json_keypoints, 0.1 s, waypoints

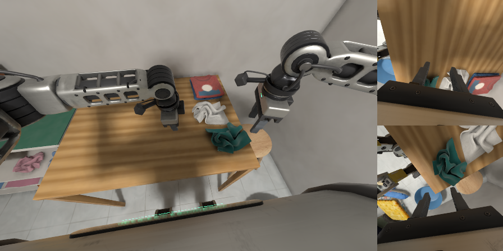R 320 -250 219, 0 0 -100, 94 -33 0, 51. L 408 1 153, 19 -8 -98, 98 -9 19, 50. Base. Head -8 55. Camera 111 -10 543, 57 -8 -82, -14 -99 0
{"right": {"points": [319.6, -249.7, 339.1, 286.7, -238.6, 218.9, 353.4, -261.7, 219.2]}, "left": {"points": [385.9, 11.2, 270.6, 442.5, -1.6, 159.9, 374.1, 4.4, 146.4]}, "base": [0.0, 0.0, 0.000], "head": [-0.141, 0.961]}

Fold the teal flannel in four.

{"right": {"points": [320.2, -249.2, 338.9, 287.6, -237.5, 218.7, 354.2, -260.9, 219.1]}, "left": {"points": [393.4, -55.8, 239.6, 452.1, -75.1, 130.9, 384.4, -66.3, 115.4]}, "base": [0.1, 0.0, 0.000]}
